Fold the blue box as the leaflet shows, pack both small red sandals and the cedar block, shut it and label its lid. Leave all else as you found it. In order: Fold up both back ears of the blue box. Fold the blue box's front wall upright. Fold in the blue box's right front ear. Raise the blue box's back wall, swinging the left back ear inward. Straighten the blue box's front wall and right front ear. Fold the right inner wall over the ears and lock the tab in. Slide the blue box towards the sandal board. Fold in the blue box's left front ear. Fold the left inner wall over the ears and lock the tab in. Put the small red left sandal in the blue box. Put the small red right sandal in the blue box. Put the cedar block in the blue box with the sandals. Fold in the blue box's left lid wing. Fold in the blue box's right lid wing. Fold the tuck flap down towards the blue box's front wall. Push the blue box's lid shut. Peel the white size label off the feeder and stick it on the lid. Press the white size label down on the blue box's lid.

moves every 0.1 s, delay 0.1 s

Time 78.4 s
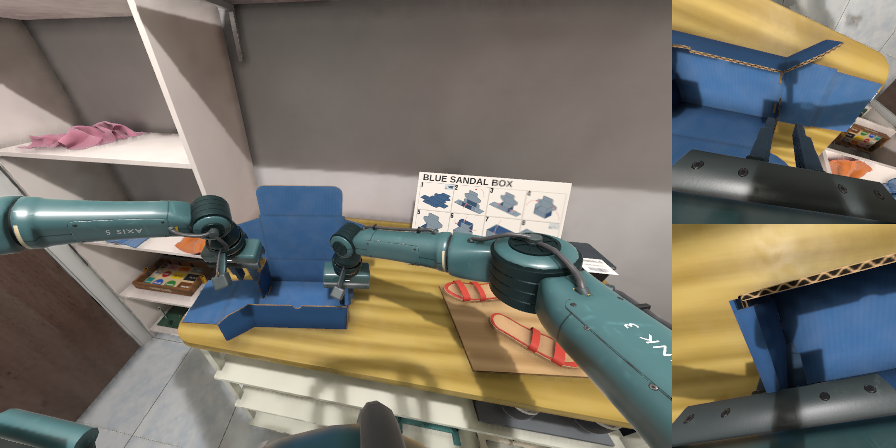C535 R513634343500600500400500505009e572555300 L452606341501598520400500505021e389533292 E509535

R539501486500503500500e540492492 L530500458491503500500
R539501486500503501500e539495490 L532504458492503501500
R538500486500503500500e537495488 L533505458493503501500
R538501487500503500500e536495486 L532507459493503500500
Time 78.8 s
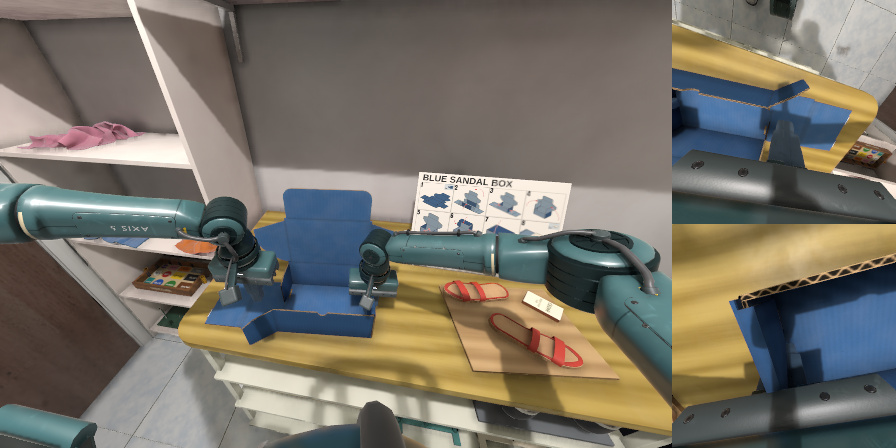C535 R529634337500600500400500509009e589552296 L465606323500600508400499510000e396531299 E509535

R535501488499503500500e530496487 L531512464494503500500
R531500489499503500500e528496486 L530519470496503500500
R525500491500502500500e522498488 L528529477497502500500
R519501493500502500500e517498490 L524537485499502500500
